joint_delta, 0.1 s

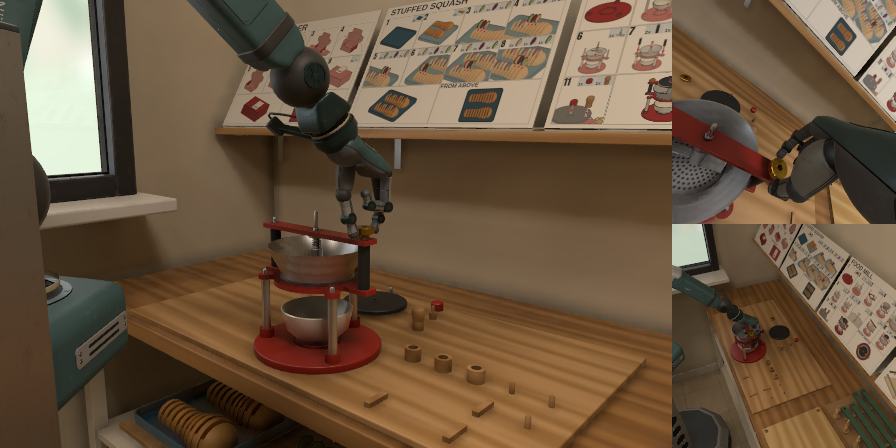R joints 54 5 127 11 0, 349 -369 227, 0 0 -100, 59 -81 0, 17, tips 10 25 125, 20 70 125, 6 44 71. Torso joints 650. Base. Camera -472 -365 382, 98 4 -18, 4 -100 0

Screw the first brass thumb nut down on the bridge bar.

R500500500500500490t487508500i512492500m500500500 B500500500
